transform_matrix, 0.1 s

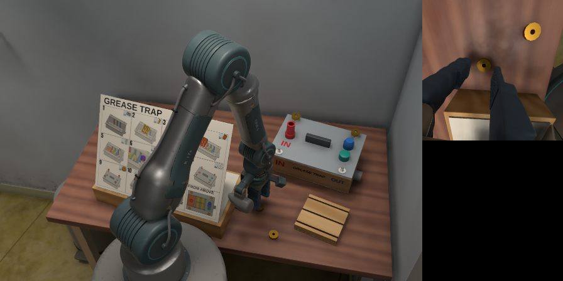R 227 -319 48, 0 0 -100, -70 71 0, 40. Base. Camera -573 -78 1197, 69 -10 -72, -20 -98 -6
matrix: -0.711 -0.703 0.003 0.227 -0.703 0.711 -0.002 -0.319 0.000 -0.003 -1.000 0.048; gripper: 0.040
base: 0.000 0.000 0.000

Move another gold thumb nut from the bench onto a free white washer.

matrix: -0.718 -0.696 0.001 0.227 -0.696 0.718 0.000 -0.321 0.000 -0.001 -1.000 0.023
